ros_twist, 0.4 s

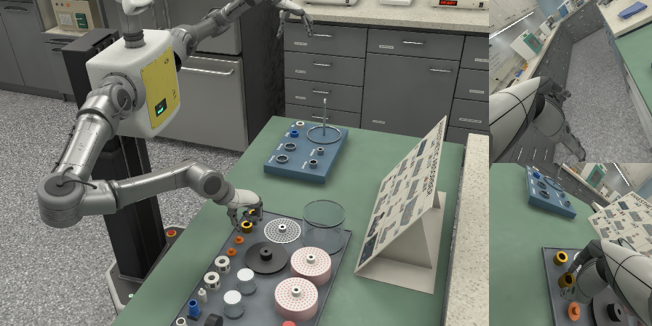R 508 -323 30, 0 0 -100, 73 68 0, 20, tips 14 26 135, 16 76 136, 7 47 81, -11 44 71. L 443 539 275, -1 0 -100, -93 -36 1, 104, tips 9 10 133, 25 -112 135, 7 -113 135, -11 -113 131. Base. Camera 888 -1304 954, -29 77 -56, 95 31 -7

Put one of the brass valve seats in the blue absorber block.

right_twist: {linear: {x: 0.000, y: 0.000, z: 0.000}, angular: {x: 0.00, y: 0.00, z: 0.00}}
right_gripper: {position: 0.000}
right_thumb: {thumb_x: 0.000, thumb_y: 0.016, thumb_z: -0.004}
right_index: {index_x: 0.000, index_y: -0.017, index_z: -0.004}
right_middle: {middle_x: 0.000, middle_y: 0.000, middle_z: -0.004}
right_ring: {ring_x: 0.000, ring_y: 0.000, ring_z: 0.000}
left_twist: {linear: {x: 0.000, y: 0.000, z: 0.000}, angular: {x: 0.00, y: 0.00, z: 0.00}}
left_gripper: {position: 0.104}
left_thumb: {thumb_x: 0.000, thumb_y: 0.000, thumb_z: 0.000}
left_index: {index_x: 0.000, index_y: 0.000, index_z: 0.000}
left_middle: {middle_x: 0.000, middle_y: 0.000, middle_z: 0.000}
left_ring: {ring_x: 0.000, ring_y: 0.000, ring_z: 0.000}
cmd_vel: {linear: {x: 0.000, y: 0.000}, angular: {z: 0.000}}
